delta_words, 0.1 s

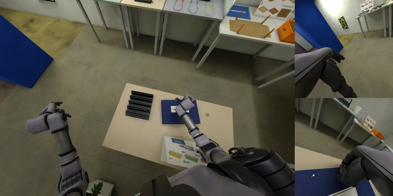R 333 873 312, -1 100 1, 59 0 81, 17, tips 15 30 124, 22 61 125, 5 62 125, -12 42 56, -28 40 52. L -556 654 169, 0 99 15, 70 11 -70, 96, tips 15 12 123, 26 -105 124, 5 -106 125, -16 -106 122, -40 -102 103. Base. Camera 1702, 0 93 36, 100 0 0

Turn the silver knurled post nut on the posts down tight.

R right 1 down 1 near 2 cw 29 close 15t502522492i499489496m500488495r500500500l500500500 L near 1 tipaway 0t500500500i500500500m500500500 B500500500
